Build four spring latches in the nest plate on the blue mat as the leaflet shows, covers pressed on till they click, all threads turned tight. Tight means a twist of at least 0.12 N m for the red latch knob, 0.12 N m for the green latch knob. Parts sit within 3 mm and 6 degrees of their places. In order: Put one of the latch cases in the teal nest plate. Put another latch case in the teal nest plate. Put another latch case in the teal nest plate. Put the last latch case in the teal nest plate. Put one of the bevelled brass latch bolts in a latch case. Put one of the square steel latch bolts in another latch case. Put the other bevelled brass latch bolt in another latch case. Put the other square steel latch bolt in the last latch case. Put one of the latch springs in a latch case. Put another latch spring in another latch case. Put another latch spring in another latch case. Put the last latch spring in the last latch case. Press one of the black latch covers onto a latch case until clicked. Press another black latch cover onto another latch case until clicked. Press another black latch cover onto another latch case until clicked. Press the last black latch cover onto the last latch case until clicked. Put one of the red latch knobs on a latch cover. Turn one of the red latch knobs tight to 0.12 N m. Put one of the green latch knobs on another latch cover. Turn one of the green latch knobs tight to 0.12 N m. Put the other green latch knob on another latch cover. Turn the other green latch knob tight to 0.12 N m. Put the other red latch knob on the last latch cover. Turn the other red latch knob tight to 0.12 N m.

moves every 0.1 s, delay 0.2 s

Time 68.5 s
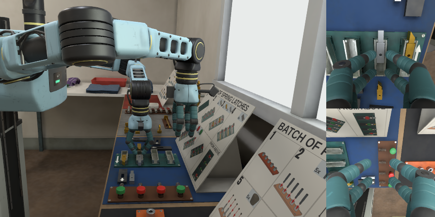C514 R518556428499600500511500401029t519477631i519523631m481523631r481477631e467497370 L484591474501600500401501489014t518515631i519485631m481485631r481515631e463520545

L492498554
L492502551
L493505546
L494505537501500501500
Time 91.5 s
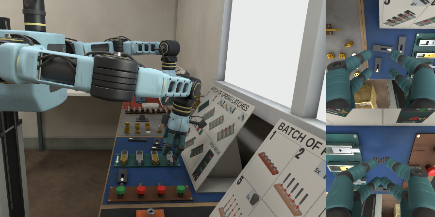C514 R511583449482598502511504401012t519487631i519515632m481506630r481494631e476516386 L508556525500600500511500401030t518523631i519477631m481477631r481523631e446504572

R491508557507500497500
R492510549506500498500
R493512540505501498500
R495513529504501498500
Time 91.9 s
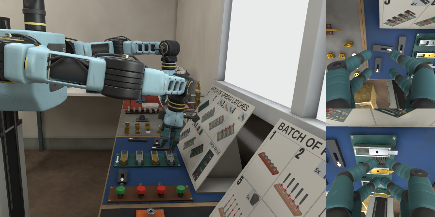C514 R508584472485598510511512401012t519487631i519515632m481506630r481494631e478518399 L508556525500600500511500401030t518523631i519477631m481477631r481523631e446504572

R497514517
R498512507
hold
hold
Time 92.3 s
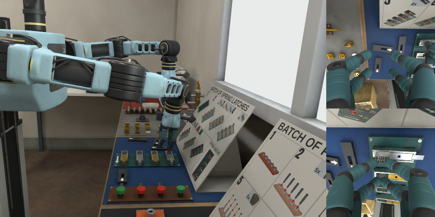C514 R507589481486598514510515402012t519487631i519515632m481506630r481494631e478520407 L508556525500600500511500401030t518523631i519477631m481477631r481523631e446504572

hold
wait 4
R499499498
hold
hold
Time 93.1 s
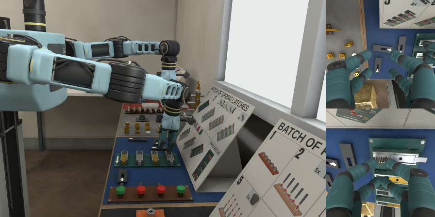C514 R507590481487598514510516402012t519487631i519515632m481506630r481494631e478521407 L508556525500600500511500401030t518523631i519477631m481477631r481523631e446504572

R500499499
hold
hold
R499502500
R498504500
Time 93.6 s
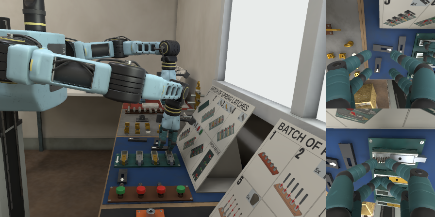C514 R507590481487598514510516402012t519487631i519515632m481506630r481494631e478521407 L508556525500600500511500401030t518523631i519477631m481477631r481523631e446504572

R498504498501499500500
R499502497500499500500
R499502498496500499500
R499503500491500499500
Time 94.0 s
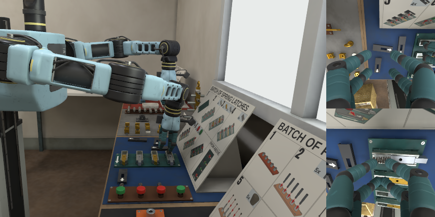C514 R507591481486598514510516402012t519487631i519515632m481506630r481494631e478522407 L508556525500600500511500401030t518523631i519477631m481477631r481523631e446504572

R498505503488500498500
R499505503487500498500
R499505502
R499503501495500499500
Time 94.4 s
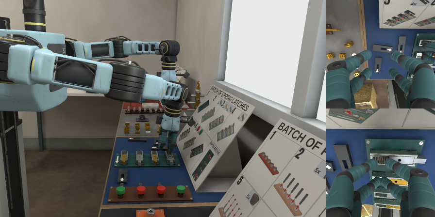C514 R507592481487599507511509401012t519487631i519515632m481506630r481494631e478521411 L508556525500600500511500401030t518523631i519477631m481477631r481523631e446504572

R499502499
hold
R499500499
hold
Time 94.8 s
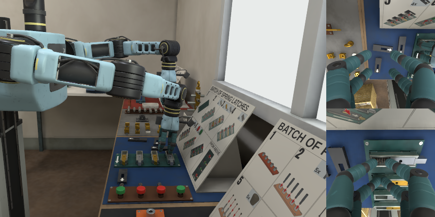C514 R507593482488599499511501401012t519487631i519515632m481506630r481494631e477521417 L508556525500600500511500401030t518523631i519477631m481477631r481523631e446504572

hold
Ri500491497
Rt500503499i500494498m500500499r500501499
Rt500498499i500499499m500506500r500493500
Rt500495500i500503500m500511501r500489501
Rt500494500r500489501
Rt500494501i500504500
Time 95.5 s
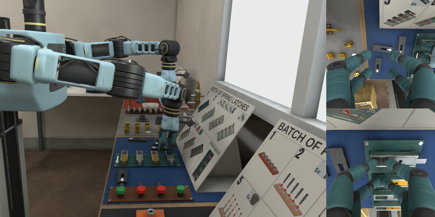C514 R507594482488599499511500401012t519487631i519515632m481508630r481493630e477521417 L508556525500600500511500401030t518523631i519477631m481477631r481523631e446504572

Rt500494501m500504500r500496500
Rt500495501i500503500
Rt500498500
Rt500501500
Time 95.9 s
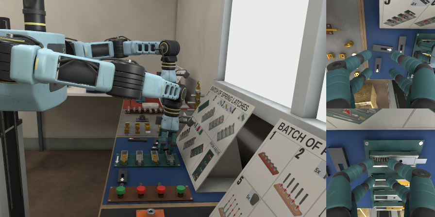C514 R507594482488599499511500401020t519481631i519518631m481518631r481482631e477521417 L508556525500600500511500401030t518523631i519477631m481477631r481523631e446504572

R499499499
R499494498
R499488495
R498484486500500502500
R497482475499500504500i500499500
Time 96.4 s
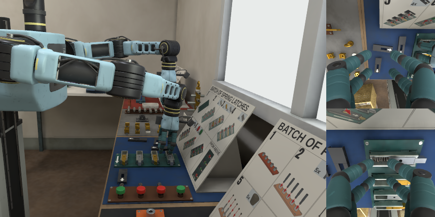C514 R507593482488599499511500401021t519481631i519519631m481518631r481482631e477521417 L508556525500600500511500401030t518523631i519477631m481477631r481523631e446504572

R497484461499500508500
R496485449499500511500
R495487440498500513500
R495488433498500515500
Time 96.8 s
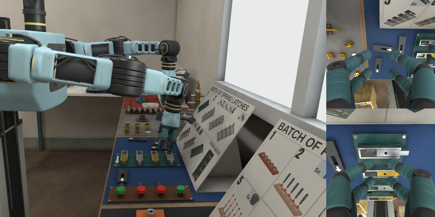C514 R506588473483599498511500401021t519481631i519518631m481518631r481482631e478519410 L508556525500600499511499401030t518523631i519477631m481477631r481523631e446504572

R494492429498501516500
R494497428498501516500
R494502431497500516500
R495505437497500516500
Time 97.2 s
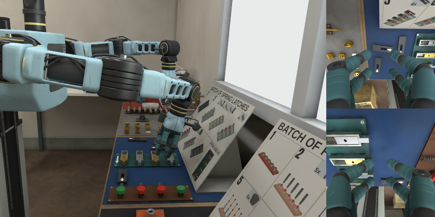C514 R505584455470595497511501401020t519481631i519518631m481518631r481482631e478518394 L508556525500600500511500401030t518523631i519477631m481477631r481523631e446504572

R496505446497500515500
R496505455498500514500
R496504466498500512500
R497503475499500509500
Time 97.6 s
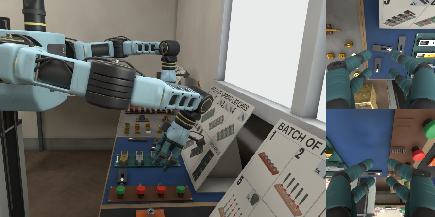C514 R503585433453588496510500400020t519481631i519518631m481518631r481482631e475519384 L508556525500600500511500401030t518523631i519477631m481477631r481523631e446504572

R498501485499500506500
hold
hold
hold
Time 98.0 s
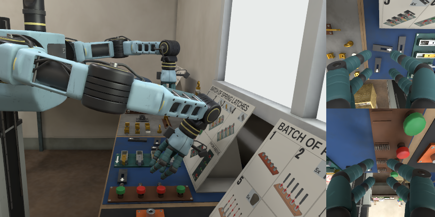C514 R502586425444583495510501400020t519481631i519518631m481518631r481482631e474521382 L508556525500600500511500401030t518523631i519477631m481477631r481523631e446504572

hold
hold
R499500500
hold
R499500501
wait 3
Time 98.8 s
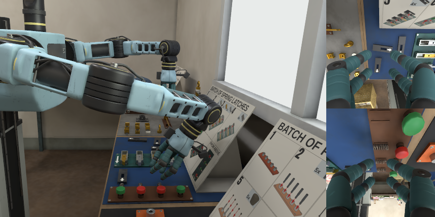C514 R502586424444582495510500400020t519481631i519518631m481518631r481482631e474521382 L508556525500600500511500401030t518523631i519477631m481477631r481523631e446504572

R498504499500499500500
R498509499500498500500
R498515499500497500500
R498518500
R498518499500498499500
